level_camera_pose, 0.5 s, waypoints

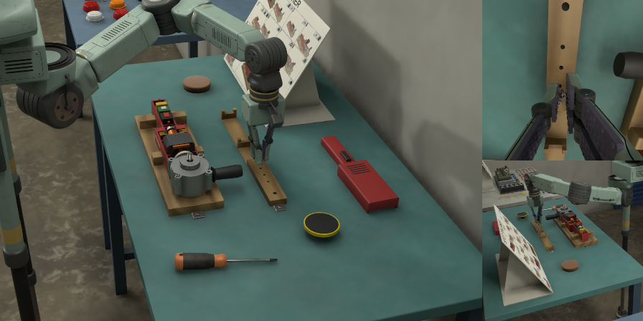R 72 911 1414, 0 100 0, -93 0 -36, 8. Base. Camera 974, 2 55 83, 100 -3 0
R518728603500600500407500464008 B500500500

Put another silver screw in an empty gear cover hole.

R509713595500600500460500409000
